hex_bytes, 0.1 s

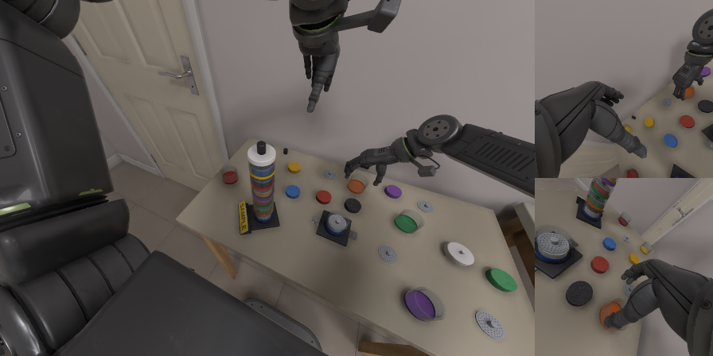R 283 405 353, 0 100 -1, -90 0 43, 68, tips 13 -1 105, 20 79 106, 6 79 106, -8 34 56, -18 33 50. L 100 157 352, 0 100 0, -44 0 -90, 81, tips 13 10 103, 18 -89 104, 3 -90 105, -11 -90 102, -24 -88 86. Base. Camera 489, 0 75 66, 100 0 0

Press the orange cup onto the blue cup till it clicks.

7C27F182980080080028A800800800800800800800800800800800800800800800800800800800800800000800800800800800800800800800800800800800800800800800800
